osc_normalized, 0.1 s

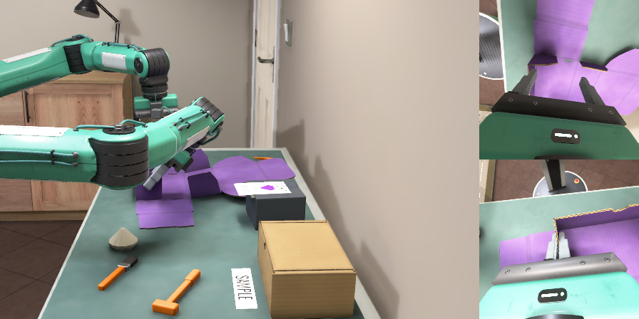R 546 -76 58, -64 8 -77, 12 99 0, 2. L 603 103 113, 7 0 -100, 99 -14 7, 89. Base. Camera 359 -1394 518, 29 91 -29, 96 -29 2

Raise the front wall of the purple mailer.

[0.000, 0.000, 0.000, 0.000, 0.000, 0.000, 1.00, -0.005, 0.045, 0.001, -0.017, -0.089, 0.004, -0.62, 0.000, 0.000, 0.000]
